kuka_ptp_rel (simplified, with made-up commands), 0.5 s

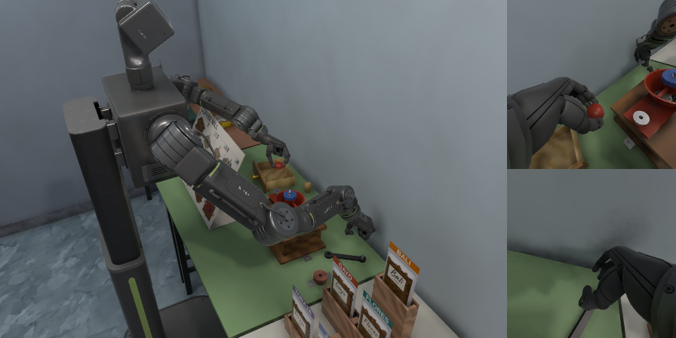R joints 37 28 -48 65 21 -58 60, 600 -252 55, -9 11 -99, 89 -43 -12, 17, tips 14 18 90, 14 61 92, 6 36 62, -8 34 56, -18 33 50. L joints 52 46 -80 114 35 -48 72, 474 59 192, -8 -37 -92, -97 23 0, 23, tips 13 -21 104, 20 -56 105, 5 -57 105, -9 -36 47, -18 -35 43. Torso joints 823. Base. Camera -102 -1066 1058, 32 76 -57, 91 -42 -5

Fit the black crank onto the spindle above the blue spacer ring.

R: PTP_REL {A1 2.08, A2 2.70, A3 -2.24, A4 -4.94, A5 18.09, A6 11.43, A7 -28.50}
L: PTP_REL {A1 0.03, A2 -0.03, A3 -0.01, A4 -0.12, A5 0.09, A6 0.07, A7 -0.07}
L: GRIP(8.0)
